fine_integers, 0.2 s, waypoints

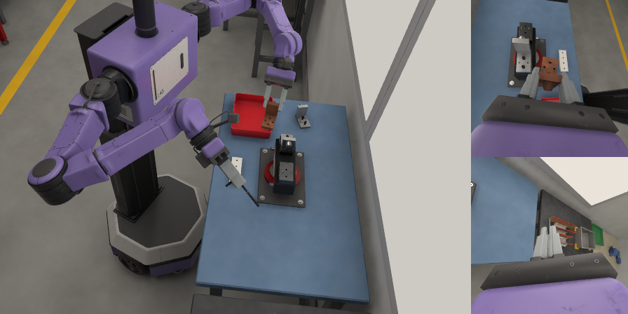R 523 -277 1166, 81 -13 -57, 43 -54 73, 4. L 441 130 1060, 18 -72 -67, -97 -24 0, 40. Base. Camera 761 -841 1980, -26 59 -76, 87 48 7
52282,-27715,116612,21321,10727,10139,437,44136,12982,105952,19613,-15329,8689,3974,0,0,0

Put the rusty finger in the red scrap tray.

52223,-27735,116637,21316,10716,10137,44,39754,17295,102537,18908,-15846,8430,2966,0,1,1
